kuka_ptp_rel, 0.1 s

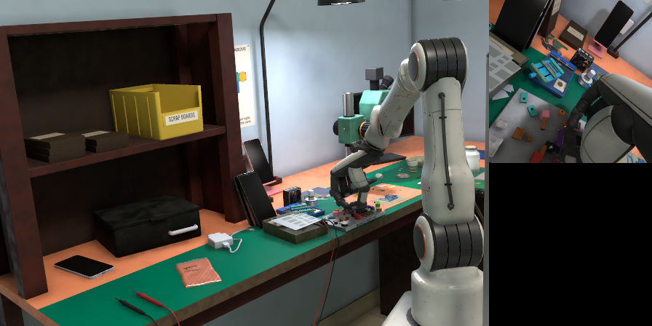R joints 56 3 118 22 43 -67, 419 -373 19, -5 6 -100, 92 -38 -7, 0, tips 24 53 155, 27 78 157, 9 64 89, -14 61 79, -31 59 72. Torso joints 269. Camera -201 1183 560, 52 -83 -22, -86 -51 -8

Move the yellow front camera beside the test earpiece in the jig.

SET_thumb({thumb_x 0.0, thumb_y -1.1, thumb_z 0.2})
SET_index({index_x 0.0, index_y 1.1, index_z 0.1})
